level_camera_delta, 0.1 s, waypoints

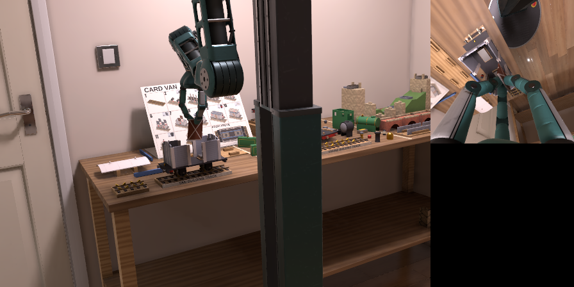R -77 237 1317, -10 99 -6, -57 -11 -82, 2, tips 0 -8 153, 10 6 153, -8 4 152. Base. Camera 436, -2 24 97, 100 7 0

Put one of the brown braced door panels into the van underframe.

R497506500496499497498t500504498i493498497m504497498 B500500501
